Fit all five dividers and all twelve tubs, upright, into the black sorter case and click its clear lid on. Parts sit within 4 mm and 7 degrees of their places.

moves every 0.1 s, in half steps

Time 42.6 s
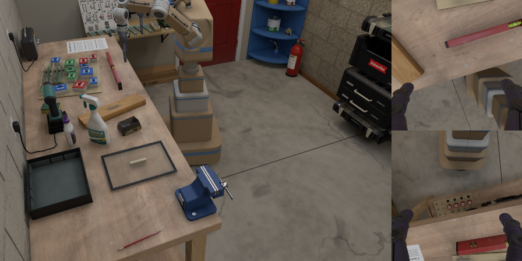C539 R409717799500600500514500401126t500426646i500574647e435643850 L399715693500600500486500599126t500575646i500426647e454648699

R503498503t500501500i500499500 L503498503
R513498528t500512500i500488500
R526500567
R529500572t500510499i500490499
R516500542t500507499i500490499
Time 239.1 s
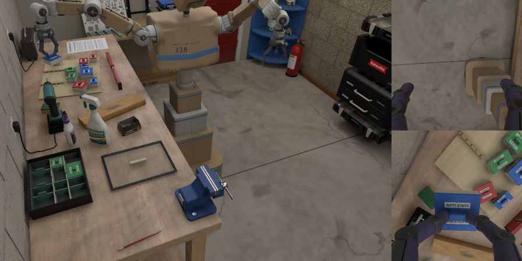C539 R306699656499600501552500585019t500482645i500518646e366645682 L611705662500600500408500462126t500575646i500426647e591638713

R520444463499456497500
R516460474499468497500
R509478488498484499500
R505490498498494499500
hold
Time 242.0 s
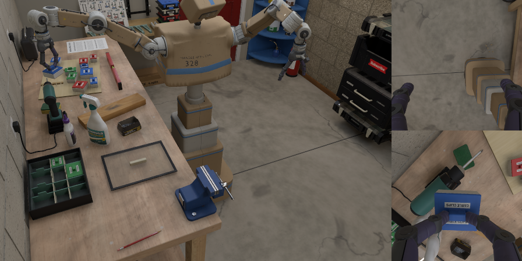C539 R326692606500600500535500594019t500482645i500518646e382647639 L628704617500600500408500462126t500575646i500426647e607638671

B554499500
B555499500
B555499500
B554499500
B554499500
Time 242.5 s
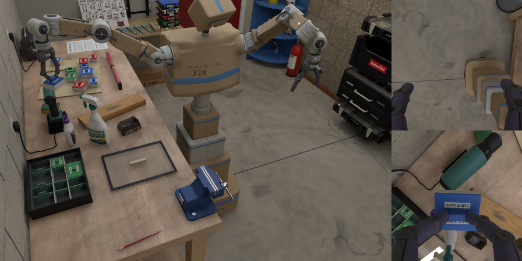C539 R336692580500600500535500594019t500482645i500518646e392647613 L638704591500600500408500462126t500575646i500426647e618638645

B554499500
B551500501
B550500501
B549499500
B546499500
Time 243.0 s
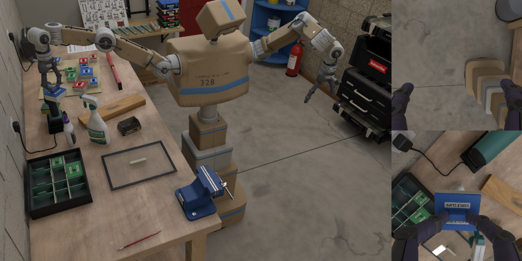C539 R346692556500600500535500594019t500482645i500518646e401647588 L648705567500600500408500462126t500575646i500426647e627638621

B543499500
B541499500
B537499500
B533500500
B530500500
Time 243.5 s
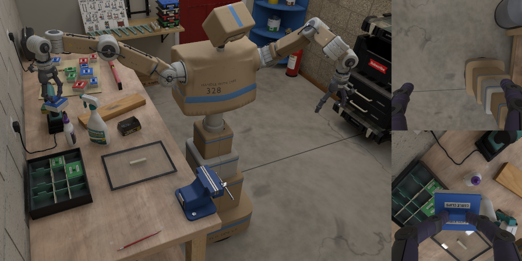C539 R353692538500600500535500594019t500482645i500518646e409647570 L655704549500600500408500462126t500575646i500426647e635638603

B525499500
B520499500
B516500500
B512500500
B507500500
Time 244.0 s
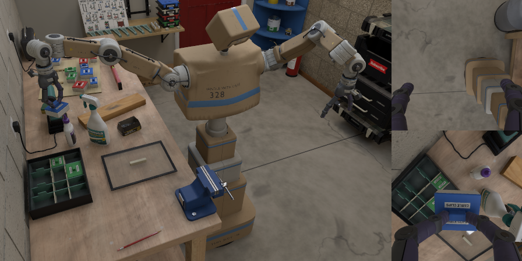C539 R356692530500600500535500594019t500482645i500518646e412647561 L658704541500600500408500462126t500575646i500426647e639637593

hold
hold
hold
hold
hold
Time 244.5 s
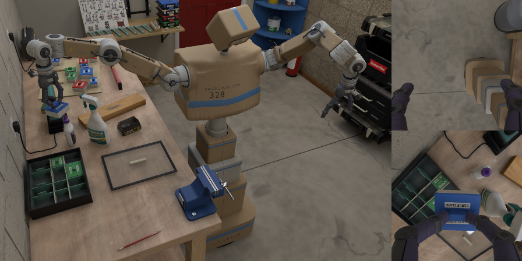C539 R356692530500600500535500594019t500482645i500518646e413647560 L658704541500600500408500462126t500575646i500426647e639638593

R508506490500496500500
R513518477500490500500
R521532459500484500500
R528544442498478499500
R536558426498470499500
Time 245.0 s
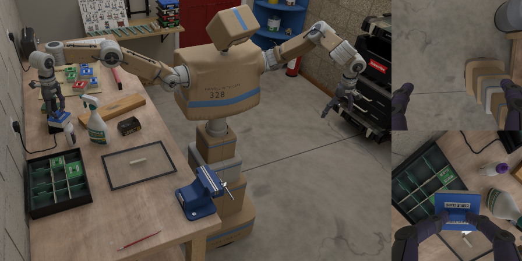C539 R361701519500600500522500598019t500482645i500518646e414647555 L658704541500600500408500462126t500575646i500426647e639638593

R541570413498466499500
R543574407498464499500
R543576405498462499500
R543576405498462499500
R543576405498462499500
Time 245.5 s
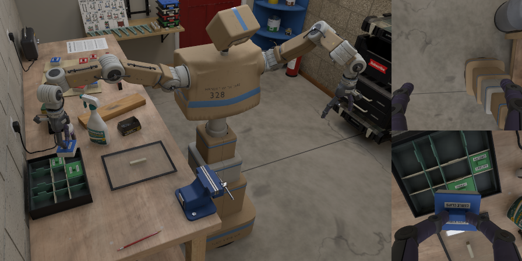C539 R372721495500600501489499599019t500482645i500518646e417655539 L658704541500600500408500462126t500575646i500426647e639638593

R544576403496462499500
R542570409496464499500
R536564419496470499500
R530556434498474499500
R520546456496482499500
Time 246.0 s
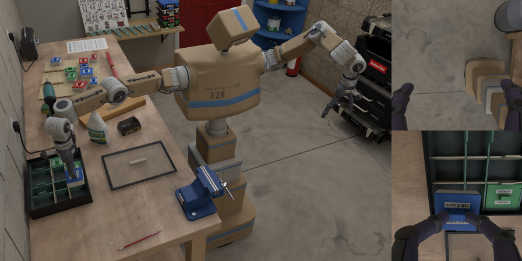C539 R381739474501600502463499593019t500482645i500518646e420672526 L658704541500600500408500462126t500575646i500426647e639637593

R513534477496490501500
R505516493
hold
hold
R503494503
R503496503
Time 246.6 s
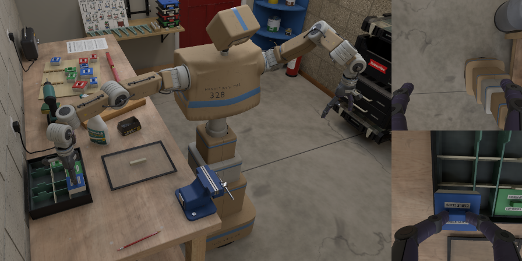C539 R382743472501600500460500592019t500482645i500518646e421676524 L658704541500600500408500462126t500575646i500426647e639637593

R504504501e505504493
R504512499500498500500e505510491
R504520501e506508489
R501528503e508506490
R502536505e507508492
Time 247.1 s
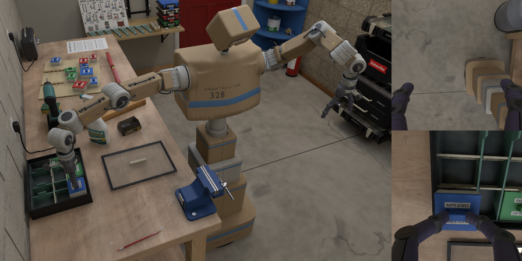C539 R382749471501600500460500591019t500482645i500518646e422677523 L658704541500600500408500462126t500575646i500426647e639637593

R502538505e505514491
R502536505e503518491
R502532505e502520494
R503522503e502518494
R503510503e502512494
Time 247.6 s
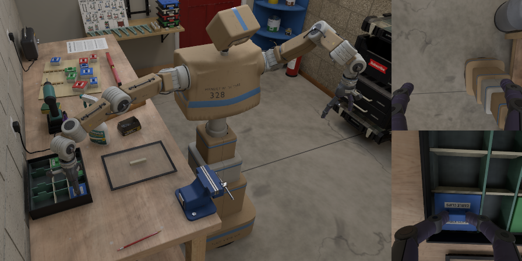C539 R382758471501600501460500592019t500482645i500518646e423681522 L658704541500600500408500462126t500575646i500426647e639637593

R503502503e502508494
Re501506498
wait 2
Rt500517493i500474488
Rt500506498i500491497
Rt500499500i500501500
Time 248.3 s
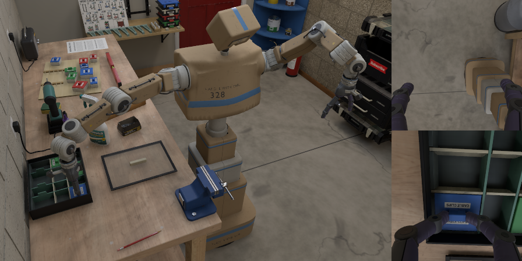C539 R382758471501600500460500592020t500482645i500519646e423681522 L658704541500600500408500462126t500575646i500426647e639637593

Rt500497500i500503500
Rt500497500
hold
R502496505t500498500i500501500
R502484505t500498500
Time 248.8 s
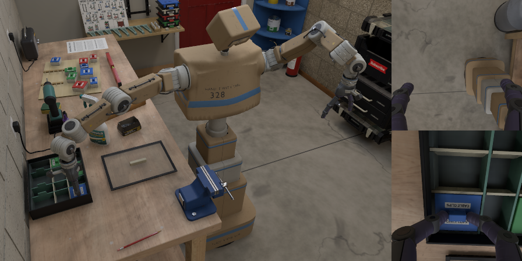C539 R382758471501600500460500592026t500479645i500522646e423681522 L658704541500600500408500462126t500575646i500426647e639637593

R502466507t500498500i500502500
R499446515
R494432528500502500500i500501501
R483426551500506500500t500499501
R473426573500508500500
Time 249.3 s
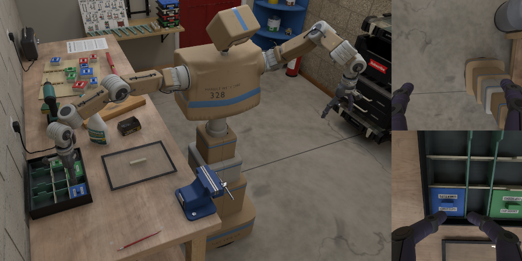C539 R379744477501600500462501593030t500477646i500523647e422669525 L658704541500600500408500462126t500575646i500426647e639637593

R467424590502510501500
R464420598502512501500
R462420599502512501500
R463422595503512499500
R466430586503510499500
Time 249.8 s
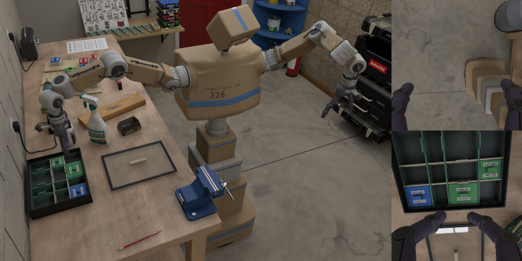C539 R369725500501600499472501596030t500476646i500523647e421651538 L658704541500600500408500462126t500575646i500426647e639637593

R473440573502508501500
R480454554504506501500
R487466536
R493482519502502501500
hold
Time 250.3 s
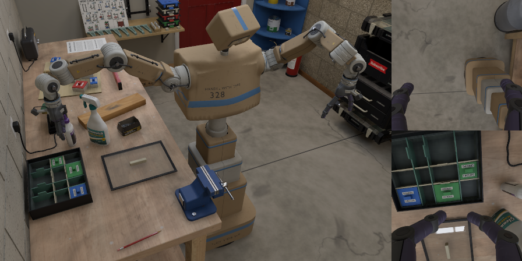C539 R365716510501600500476500597030t500476646i500523647e420646545 L658704541500600500408500462126t500575646i500426647e639638593

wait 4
R503496503
hold
hold
hold
B499500500
B494501500
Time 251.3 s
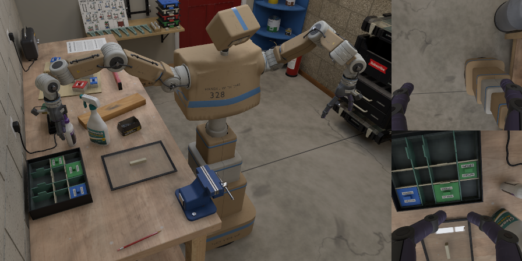C539 R365716510501600500476500597030t500476646i500523647e420645545 L658704541500600500408500462126t500575646i500426647e639638593

B487502500
B479503500
B472504500
B465505500
B458505500
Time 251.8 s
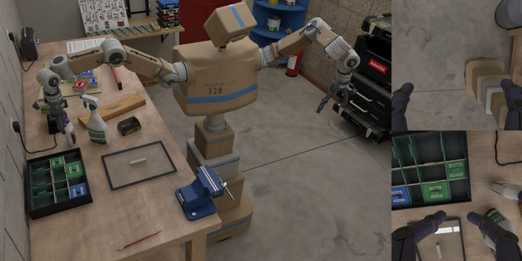C539 R362716522501600500476500597030t500476646i500523647e417645557 L655704552500600500408500462126t500575646i500426647e636637605

B452506500
B447507501
B441508501
B437509500
B432509500
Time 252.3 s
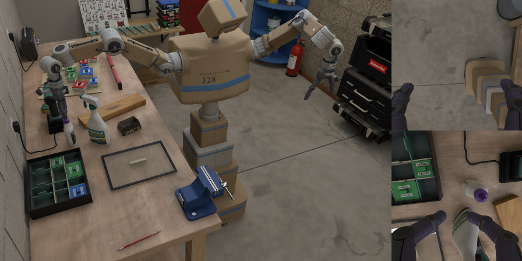C539 R355716548501600500475500597030t500476646i500523647e410645584 L648704580500600500408500462126t500575646i500426647e629637632

B429509500
B427510500
B424510500
B425510501
B423510501
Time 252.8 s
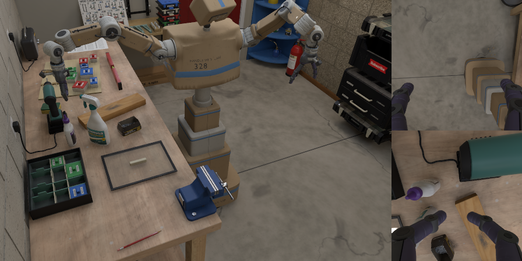C539 R345716585501600500475500597030t500476646i500523647e400645620 L638704617500600500408500461126t500575646i500426647e619638668

B424511500
B426510500
B428510500
B430509501
B433509501
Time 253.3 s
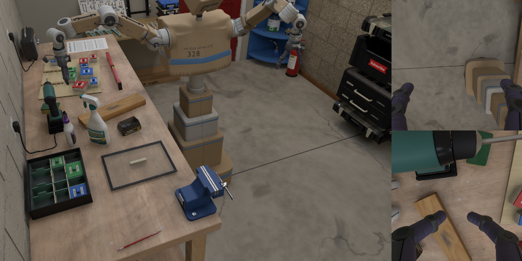C539 R335716621501600500475500597030t500476646i500523647e390646657 L628705653500600500408500461126t500575646i500426647e609638705

B437508500
B441508500
B447507500
B454507500
B460506500
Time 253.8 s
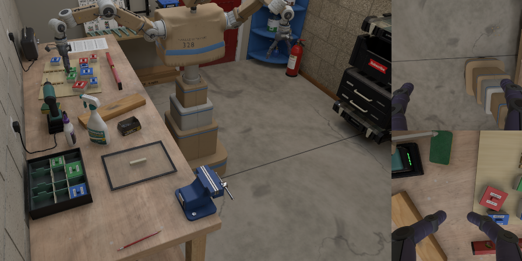C539 R328716650501600500475500597030t500476646i500523647e383646685 L621704682500600500408500461126t500575646i500426647e601638733

B466505500
R501496503 B474503500
B480502500
B488501500
hold
